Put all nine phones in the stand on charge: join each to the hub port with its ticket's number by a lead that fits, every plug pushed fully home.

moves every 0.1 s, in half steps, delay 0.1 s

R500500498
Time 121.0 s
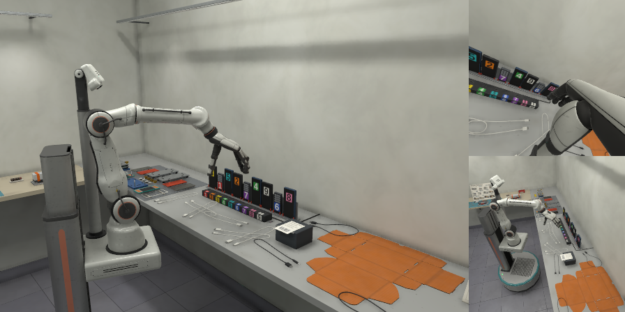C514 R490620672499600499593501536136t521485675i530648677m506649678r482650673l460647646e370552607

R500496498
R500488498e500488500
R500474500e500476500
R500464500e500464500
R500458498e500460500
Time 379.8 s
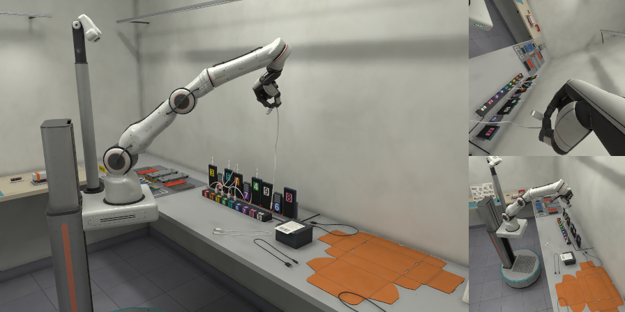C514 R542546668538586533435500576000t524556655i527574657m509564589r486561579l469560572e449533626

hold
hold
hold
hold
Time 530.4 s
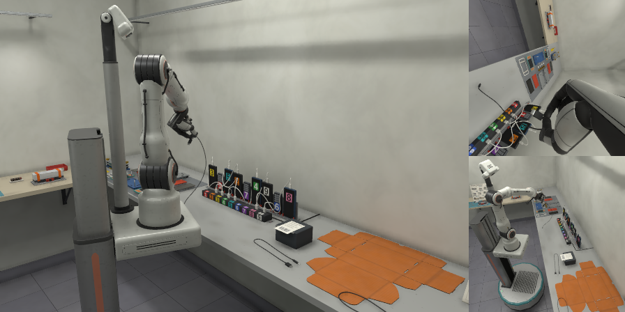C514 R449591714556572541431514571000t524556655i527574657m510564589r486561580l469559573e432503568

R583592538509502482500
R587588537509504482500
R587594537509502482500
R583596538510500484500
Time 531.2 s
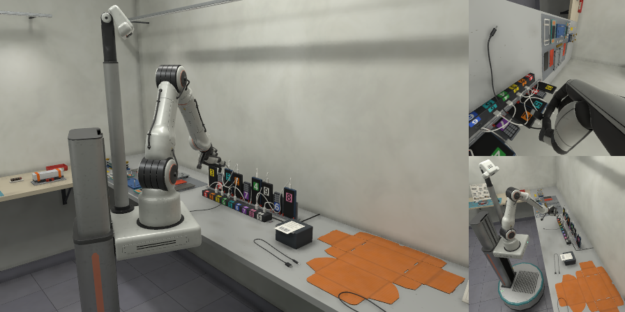C514 R483633731571552547436521574000t524556655i527574657m510564589r486561580l469559573e441511607

R569608513510496486500
R571604491508496489500
R571590475507496491500
R561572464505498495500
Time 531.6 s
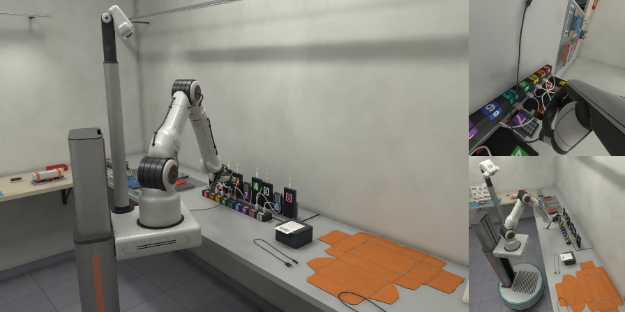C514 R498655732574543551436523574000t524556655i527574657m510564589r486561580l469559573e452525626

R550552468
R533536477
R519522489
R510510496t501509495r500501499l500501499
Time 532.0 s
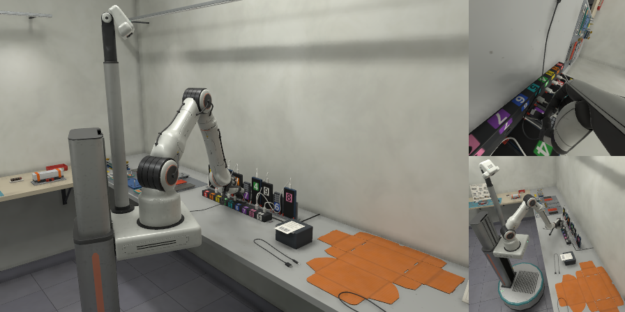C514 R508666727575541552436522574000t524556655i527574657m510564589r486561580l469559573e462534631

R506504497t501507497i501494497
Rt500505497i500495497
Rl501499501
Rm500500501r500499501
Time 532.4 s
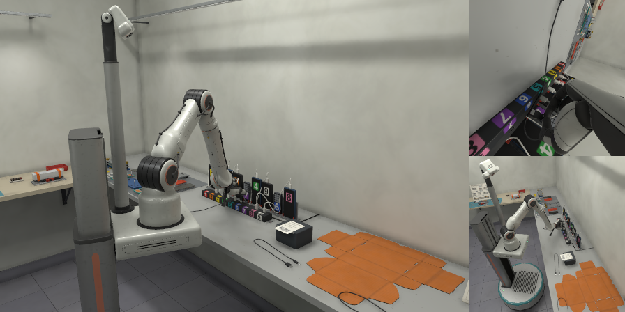C514 R509667727575541552436522574000t524556655i527574657m510564589r486562579l468560572e463535631

hold
hold
hold
hold
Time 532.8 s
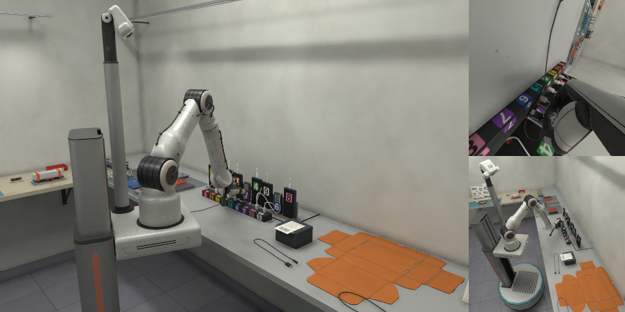C514 R509667727575541552436522574000t524556655i527574657m510564590r486560580l469559573e463535631

R497496496
hold
hold
hold
R500500500
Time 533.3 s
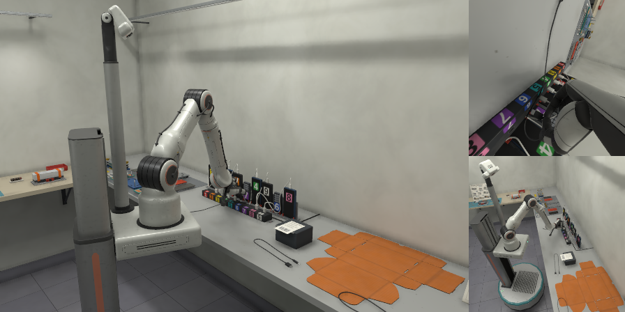C514 R508667727575541552436522574000t524556655i527574657m510564590r486560580l469559573e463535631

R502504502
R502506502
R502504502
R503504504
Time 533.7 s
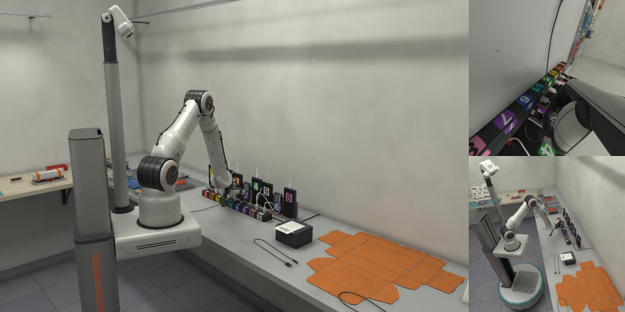C514 R509669727575541552436522574000t524556655i527574657m510564590r486560580l469559573e463536632

R503504504
R500504502
R500500502
hold
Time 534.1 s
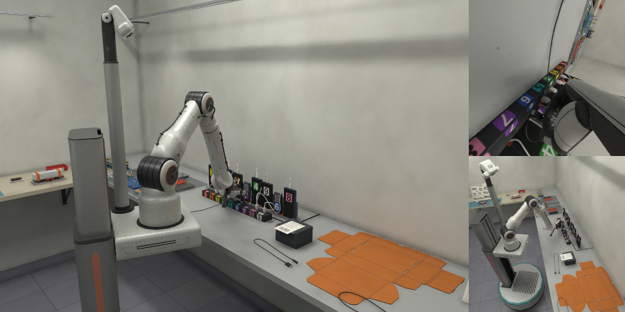C514 R509670729575541552436522574000t524556655i527574657m510564590r486560580l469559573e464537633

R500500500502500500500
R497502494511496492500
R492506487518494483500
R489506483521494478500t501506497
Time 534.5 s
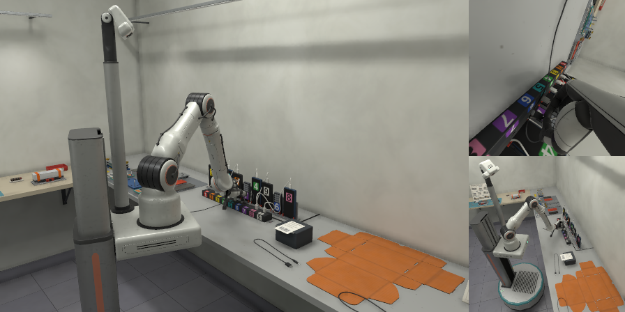C514 R509670729575536555436521574000t524556655i527574657m510564590r486560580l469559573e464539634

R491508483523494480500t501507496i501494496
R498506484521496495500t502508496i502493496r499501499
R502504486520498509500t502509496i502492496m500500499
R506502487519500517500t502510495i502491495
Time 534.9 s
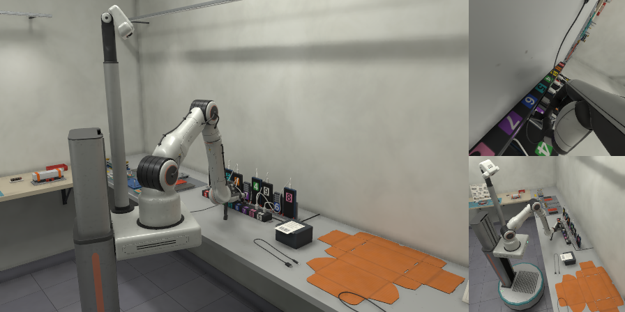C514 R508669726575521562435514575000t524556655i527574657m510564590r485561580l469559573e468546637

R506504487519500517500i501490494
R503504491512500510500r500500499
hold
R499502496
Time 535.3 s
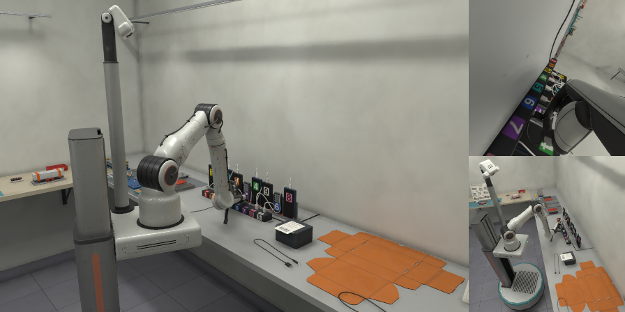C514 R509670725573522564434499575000t523557655i526574657m510564589r485561580l469559573e472550638

R499502496500500500500
hold
hold
R497504494499502504500
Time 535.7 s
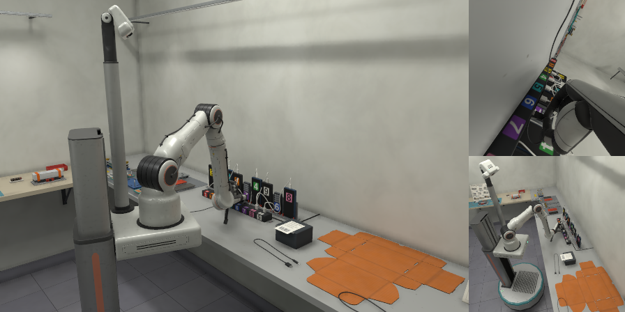C514 R509670725573522564434499575000t523557655i526574657m510564589r485561580l469559573e472550638

R495506495497506507500
R495512495497506505500
R495516493498506502500
R495520493
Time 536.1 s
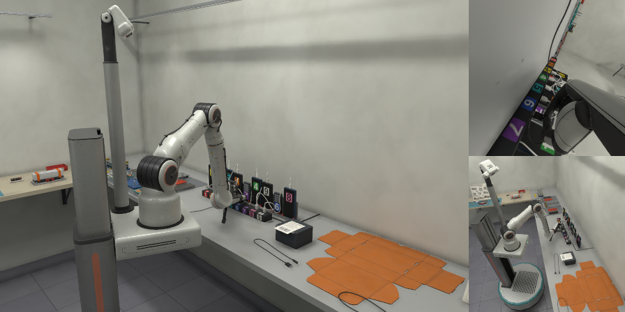C514 R509670725575524562437498578000t523557655i526574657m510564589r485561580l469559573e471550638

R495522493
R497524494
R497522494
R497524494
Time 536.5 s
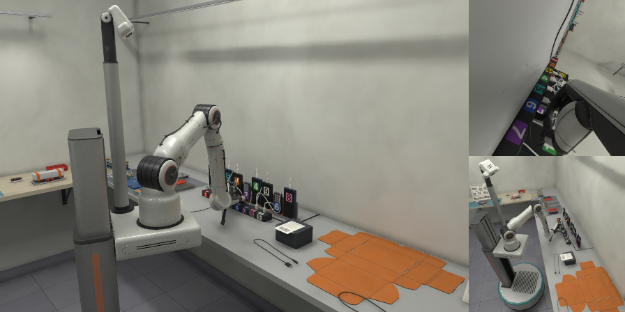C514 R509671725576524561438498578000t522557655i526574657m510564589r485561580l469559573e470551639

R497522494
R497516492
R497510492
R497502494
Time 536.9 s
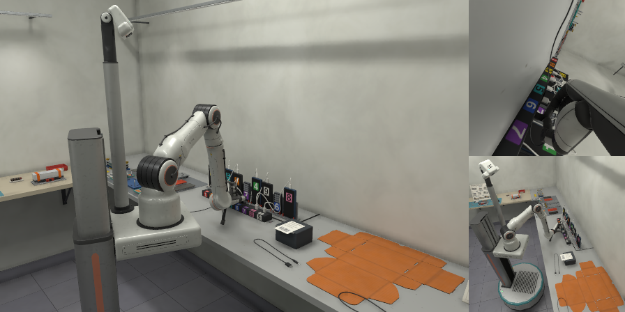C514 R509671724575524561438498578000t522557655i526574657m510564589r485561580l469559573e470551639

R497496494
R497494496
hold
Rt502507497i501493496l500501499
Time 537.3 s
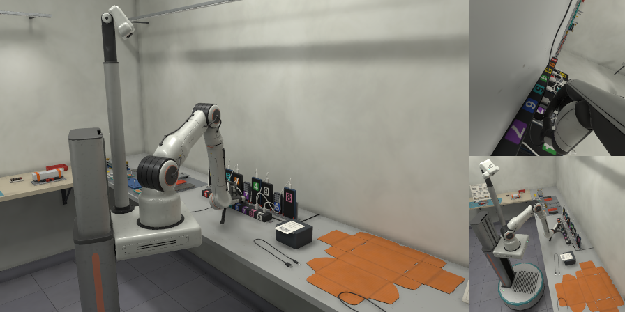C514 R508671724575525561438498578000t523556655i526574657m510564589r485561580l469559573e470550638

Rt502505497i501495497
Rl501500500
Rm499500501r500500501l501499501
Rt501502498i500499498m499500503r500499502l501498503
Rt501496499i499506499m500499506r500498505l501497508
Rt501493500i499510500m500499513r500497512l502496508
Rt500493500i499509500m500499512l501499508
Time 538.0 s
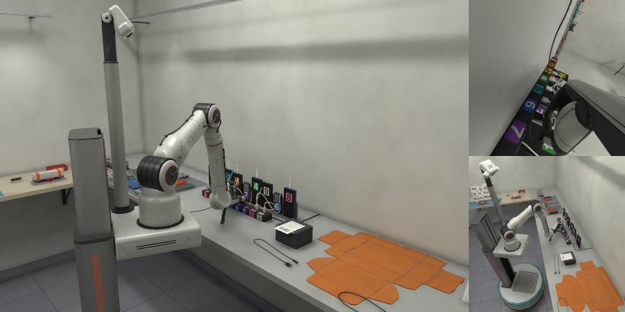C514 R508671724575525561438498578000t524554654i526578656m509563594r486559584l469556578e470550638

Rt500496500l501500505
Rm500500503r500500503
Rm500500502
R499498496
R497496496
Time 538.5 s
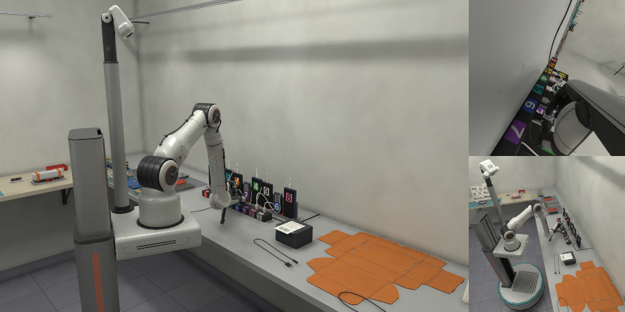C514 R508671724575525561438498578004t524549654i525585656m509562605r486557594l470555584e470550638

R495494495
R491492491
R486486486
R474472478500500502500
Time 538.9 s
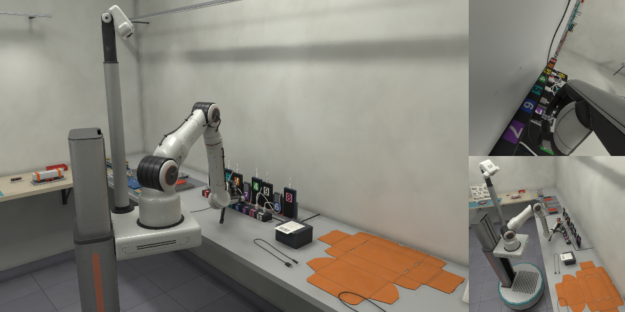C514 R507670723575525561438498578004t524549654i525585656m509562605r486557594l470555584e470549638

R465460473499502506500
R466458475495502521500
R471466480491502536500
R478476487489502546500
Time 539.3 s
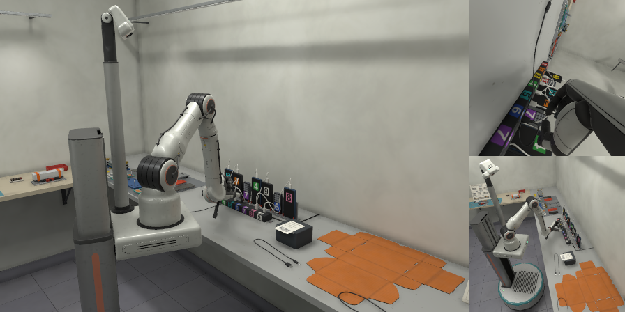C514 R500663718573534559439493579004t524549654i525585656m509562605r486557594l470555584e465539634

R481484495488502551500
R482490499486502551500
R482494499484502551500
R480498499481502549500
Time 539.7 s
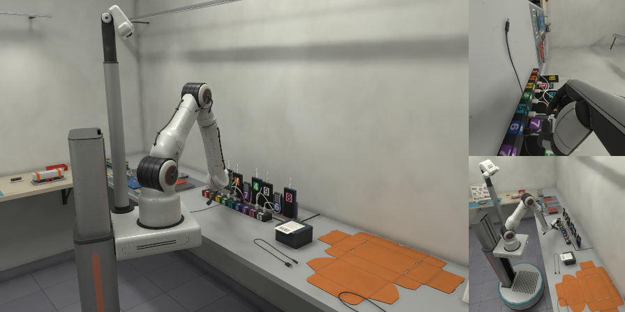C514 R495662717555564553446479581004t524549654i525585656m509562605r486557594l470555584e462528625

R476498500479502546500
R474500500478500542500
R472500500480498538500
R471502498479496532500
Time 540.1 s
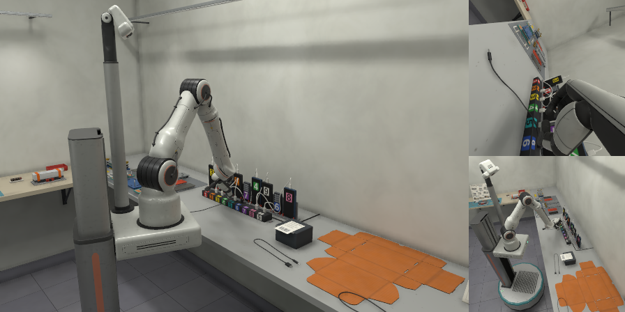C514 R488664717531586541454476585004t524549654i525585656m509562605r486557594l470555584e462524620

R470502501478494528500
R468502501480492525500
R467504499479492523500
R467504499479488520500
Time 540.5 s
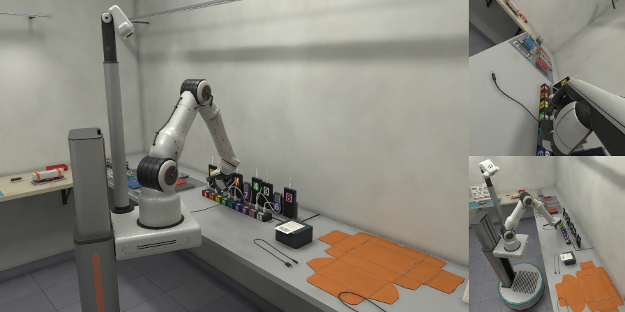C514 R480665717511596527455481587004t524549654i525585656m509562605r486557594l470555584e462525620

R468504501478484518500
R468504501478480514500
R470504501478480512500
R474502500477480508500
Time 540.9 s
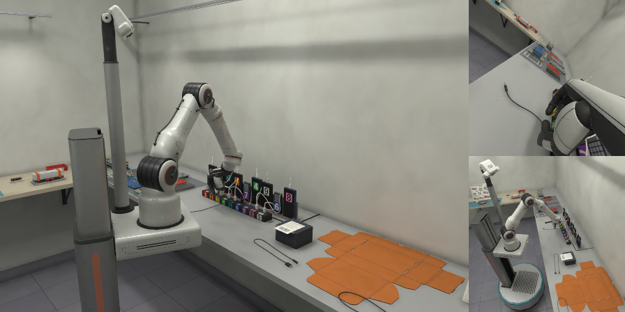C514 R473667716497599511445489583004t524549654i525585656m509562605r486557594l470555584e463528624

R478502499480482503500
R486500498486486500500
R491498497490490500500
R494498499
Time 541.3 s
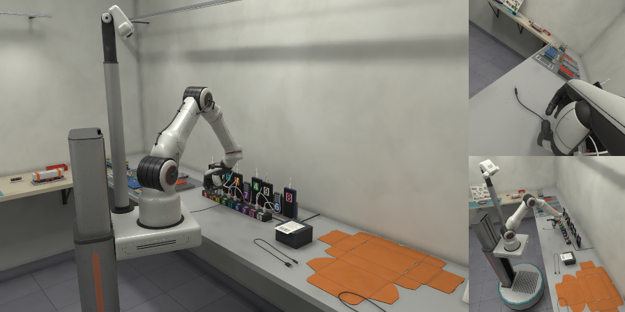C514 R469667716495600497436499577004t524549654i525585656m509562605r486557594l470555584e463532629

R494500499498498500500
hold
hold
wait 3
R500480498
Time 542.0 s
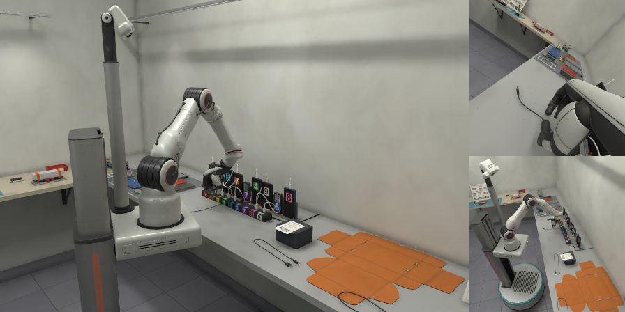C514 R468668716495600495434500576004t524549654i525585656m509562605r486557594l470555584e463533630

R497466496500504502500
R489470496503516506500
R481488493504528510500
R470506491502540514500
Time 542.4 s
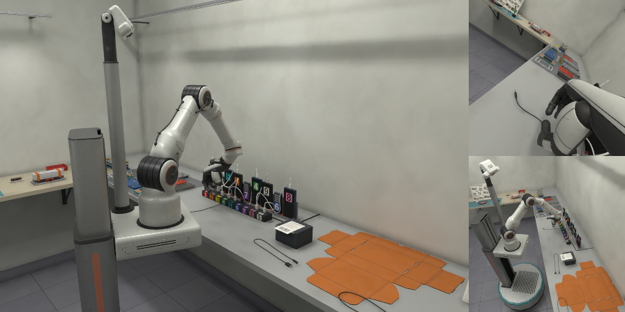C514 R467663716493600496439498579004t524549654i525585656m509562605r486557594l470555584e461530627

R462522490502546516500
R455534487501548516500
R449540488498546514500
R445544486496542513500
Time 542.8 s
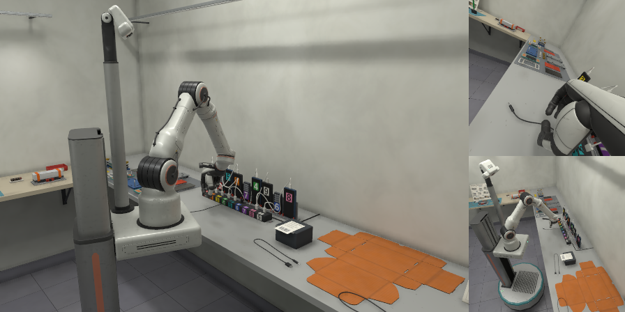C514 R459667715481598501468493594003t524549654i525585656m509562605r486557594l470555584e458527625

R445544486494538511500
R446540488493534509500
R448536490493530507500
R456530491495524505500
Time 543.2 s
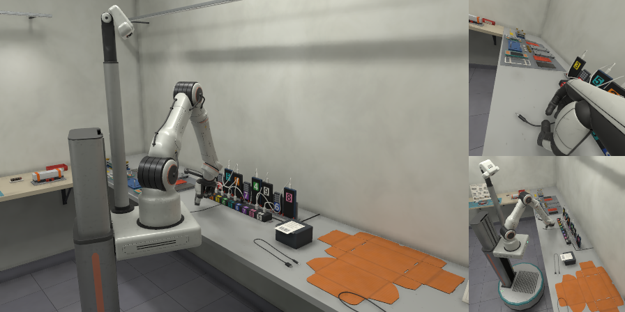C514 R447676712473596503498496600003t524549654i525585656m509562605r486557594l470555584e453528628

R466524491496518503500
R477516494498512502500
R487508496500506502500
R491504497500504500500
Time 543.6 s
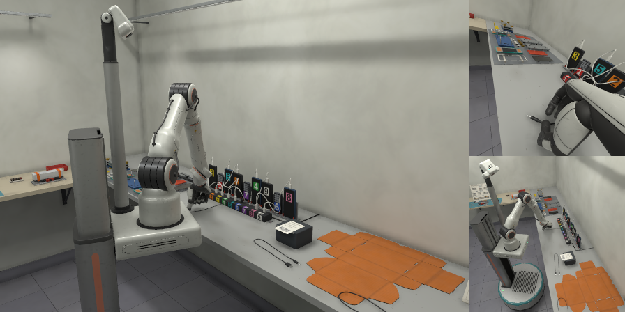C514 R439682711471596504513500599003t524549654i525585656m509562605r486557594l470555584e448529631

hold
hold
hold
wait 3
R500500498
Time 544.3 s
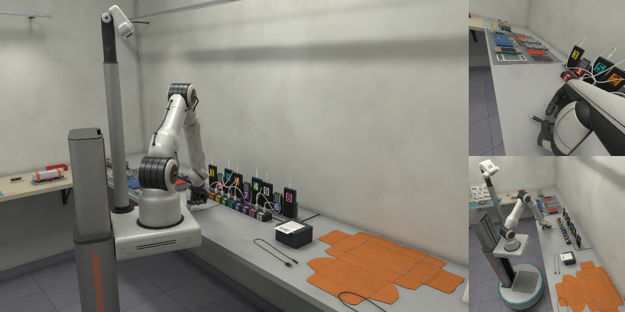C514 R438683711471596504515500599003t524549654i525585656m509562605r486557594l470555584e447529632

R500504498500502500500
R500508498
R500510498500502500500
R500508498500504500500
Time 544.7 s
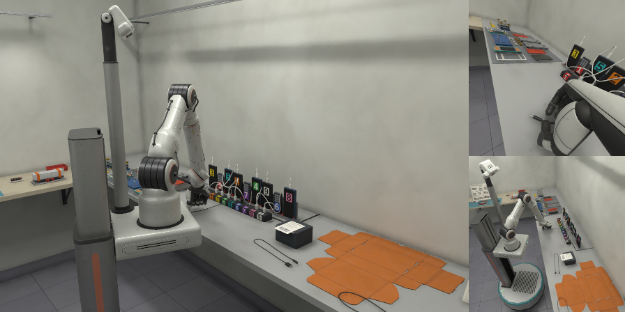C514 R438684711471596504516500599003t524549654i525585656m509562605r486557594l470555584e447530632

R500508498
R500510498
R500510498
R500508498
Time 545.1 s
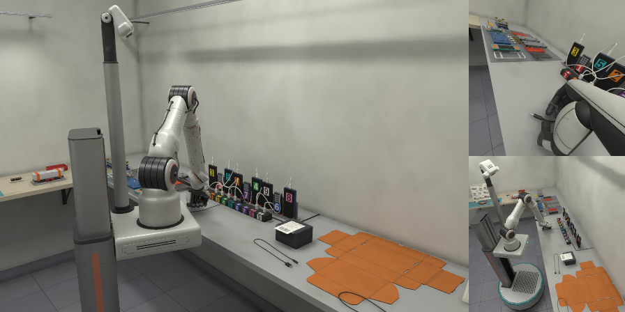C514 R438687711471596505517500599003t524549654i525585656m509562605r486557594l470555584e447531634

R500506500
R500506500
R500508498
R500508498
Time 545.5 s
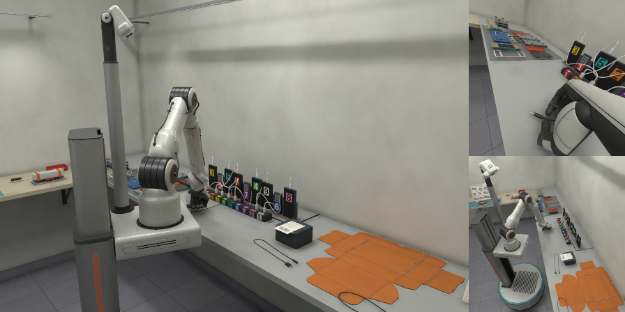C514 R438689711471596505517500599003t524549654i525585656m509562605r486557594l470555584e447533635

R500498498
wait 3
Rt500500501
hold
hold
Rt500505500i501496500
hold
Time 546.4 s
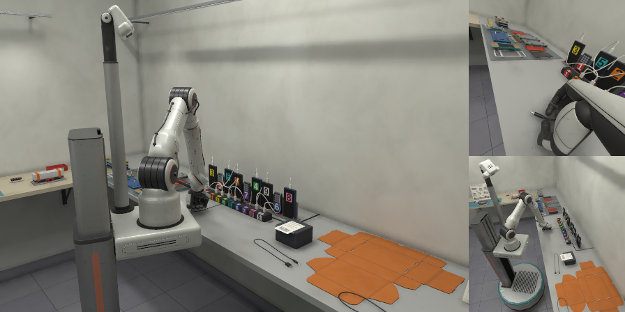C514 R438689711471596505517500599003t525549655i525585656m509562605r486557594l470555584e447533635

Ri500495500
Rt500503500i500495500
Ri500495500
Rt499503500i500495500
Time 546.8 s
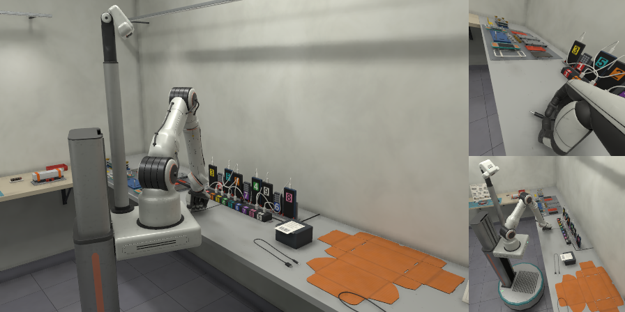C514 R438689711471596505517500599000t525554654i526579657m509562605r486557594l470555584e447533635

Rt499503500i500496500
Rt500504500i501496500
Rt500501499i500498499
Rt501504498i501495497m500500497r500500497l500500498
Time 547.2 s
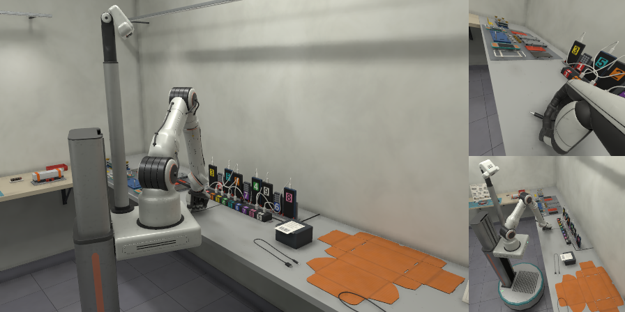C514 R438689711471596505517500599000t524557655i526576658m509562605r486557594l470555584e447533635

Rm500500496r500500496l500501497
Rm500500496r500500496l501501497
Rm500500496r500501496l501501497
Rm500500496r500501496l501501497
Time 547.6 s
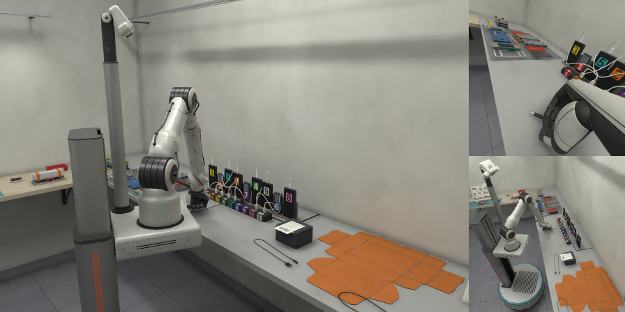C514 R438689711471596505517500599000t525557655i527575657m509562601r486557590l470556581e447533635

Rm500500496r500501496l500501497
R500488498m500500496r500501496l500501497
R502472498m500500496l500501497
R512452498502500498500m500501497r500501497
